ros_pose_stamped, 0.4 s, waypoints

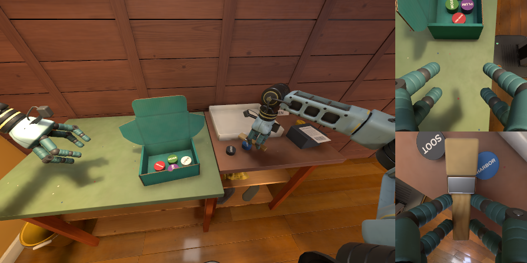R 479 -362 101, 0 -1 -100, 51 -86 1, 19, tips 19 -17 131, 19 18 131, -19 17 131, -19 -18 131. L 499 290 198, 0 -58 -82, -100 0 0, 51, tips 19 34 131, 19 -34 131, -19 -34 131, -19 34 131. Base. Head -13 40. Camera 136 -19 511, 74 -17 -65, -22 -97 0
right_pose: {position: {x: 0.4792, y: -0.3618, z: 0.1012}, orientation: {x: 0.964, y: 0.264, z: 0.001, w: 0.004}}
right_gripper: {position: 0.0187}
right_thumb: {thumb_x: 0.0189, thumb_y: -0.0169, thumb_z: 0.1305}
right_index: {index_x: 0.0186, index_y: 0.0180, index_z: 0.1309}
right_middle: {middle_x: -0.0186, middle_y: 0.0174, middle_z: 0.1309}
right_ring: {ring_x: -0.0186, ring_y: -0.0175, ring_z: 0.1307}
left_pose: {position: {x: 0.4987, y: 0.2902, z: 0.1978}, orientation: {x: 0.676, y: -0.673, z: 0.212, w: 0.214}}
left_gripper: {position: 0.0515}
left_thumb: {thumb_x: 0.0186, thumb_y: 0.0342, thumb_z: 0.1312}
left_index: {index_x: 0.0186, index_y: -0.0335, index_z: 0.1313}
left_middle: {middle_x: -0.0186, middle_y: -0.0335, middle_z: 0.1313}
left_ring: {ring_x: -0.0186, ring_y: 0.0342, ring_z: 0.1311}
base: {forward: 0.0000, left: 0.0000, turn_left: 0.000}
head: {pan: -0.224, tilt: 0.699}

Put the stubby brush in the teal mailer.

right_pose: {position: {x: 0.4926, y: -0.2050, z: 0.1184}, orientation: {x: 0.879, y: 0.477, z: 0.001, w: -0.002}}
right_gripper: {position: 0.0043}
right_thumb: {thumb_x: 0.0189, thumb_y: -0.0075, thumb_z: 0.1271}
right_index: {index_x: 0.0186, index_y: 0.0012, index_z: 0.1245}
right_middle: {middle_x: -0.0186, middle_y: 0.0024, middle_z: 0.1252}
right_ring: {ring_x: -0.0186, ring_y: -0.0022, ring_z: 0.1249}
left_pose: {position: {x: 0.4988, y: 0.2906, z: 0.1977}, orientation: {x: 0.675, y: -0.673, z: 0.213, w: 0.214}}
left_gripper: {position: 0.0516}
left_thumb: {thumb_x: 0.0186, thumb_y: 0.0341, thumb_z: 0.1314}
left_index: {index_x: 0.0186, index_y: -0.0342, index_z: 0.1315}
left_middle: {middle_x: -0.0186, middle_y: -0.0342, middle_z: 0.1315}
left_ring: {ring_x: -0.0186, ring_y: 0.0341, ring_z: 0.1315}
base: {forward: 0.0000, left: -0.0001, turn_left: 0.000}
